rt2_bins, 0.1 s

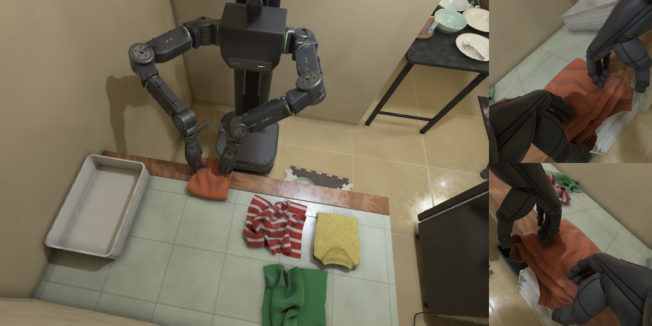R 568 -146 888, -16 11 -98, 96 23 -14, 50, tips 13 9 105, 18 71 106, 3 72 105, -10 72 102, -23 74 92. L 574 -40 895, -16 -10 -98, -96 24 13, 52, tips 13 -7 104, 17 -72 105, 3 -72 105, -11 -72 102, -24 -74 91. Base. Camera 1088 97 1909, -46 -5 -89, -15 99 2

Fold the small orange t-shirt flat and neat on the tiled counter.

0 127 128 128 130 121 128 0 128 125 128 128 130 128 128 134 127 128 131 128 128 131 127 126 128 127 126 121 129 2 128 130 128 128 126 128 128 125 128 128 125 128 128 126 127 128 128 128
